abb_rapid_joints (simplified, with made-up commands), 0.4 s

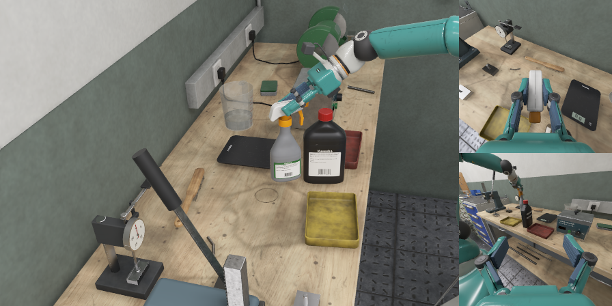R joints 10 11 123 72 74 45, 417 -70 262, 14 99 -7, 99 -15 0, 96. L joints 25 -6 104 101 -49 83, 382 613 299, 26 80 -55, 95 -30 0, 24. Torso joints 541. Camera -501 1176 832, 77 -35 -53, -45 -89 -8
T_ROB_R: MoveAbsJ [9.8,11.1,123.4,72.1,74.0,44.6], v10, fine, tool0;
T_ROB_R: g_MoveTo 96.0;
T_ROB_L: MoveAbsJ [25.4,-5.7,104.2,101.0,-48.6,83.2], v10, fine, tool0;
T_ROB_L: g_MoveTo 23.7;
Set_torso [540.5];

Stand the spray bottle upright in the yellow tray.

T_ROB_R: MoveAbsJ [9.9,11.0,123.5,72.1,74.0,44.5], v10, fine, tool0;
T_ROB_L: MoveAbsJ [21.8,-15.2,118.4,98.5,-63.2,97.3], v300, fine, tool0;
T_ROB_L: g_MoveTo 17.9;
